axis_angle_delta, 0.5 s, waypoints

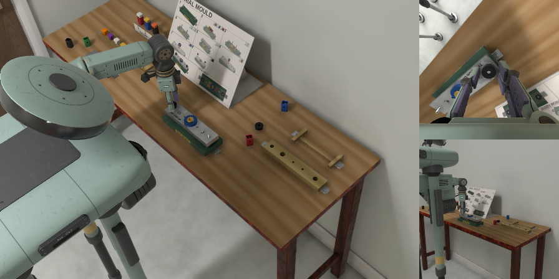R 578 283 79, 0 0 -100, 66 75 0, 37. Base. Camera -108 -880 1437, 37 53 -76, 75 -66 -9

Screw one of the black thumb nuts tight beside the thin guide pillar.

position: 0.0 0.0 0.0; rotation: -0.11 0.11 0.99 2.2; gripper: 0.0
base: 0.0 0.0 0.0
